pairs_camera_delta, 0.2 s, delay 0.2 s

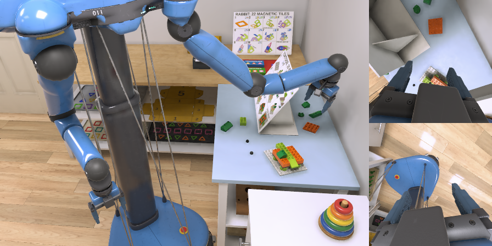R -275 330 1147, 5 80 60, -83 37 -42, 94. L 572 -85 1345, -3 62 78, 61 63 -48, 79. Base. Camera 1756, -5 -80 -60

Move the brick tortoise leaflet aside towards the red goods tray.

R: position x=+0 y=+0 z=+0 | L: position x=+42 y=-87 z=+32 rotation rx=+8.0 ry=-8.4 rz=-6.6
